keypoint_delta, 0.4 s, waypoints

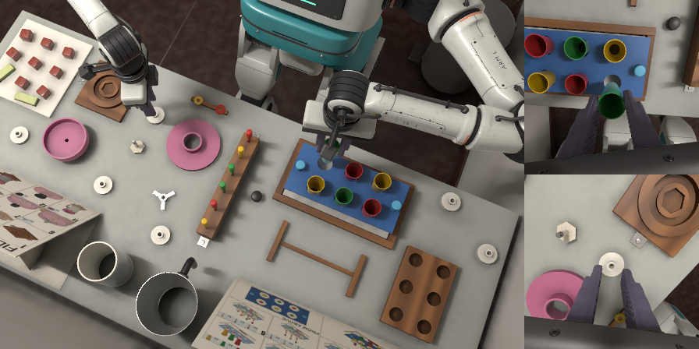R -272 1113 510, 0 100 0, -6 0 100, 28. L 136 1029 371, 1 100 0, -98 1 20, 34. Base. Camera 1185, -1 96 29, 100 1 0

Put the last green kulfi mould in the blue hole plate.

R500500500 L501505500531500494465501507 B500500500
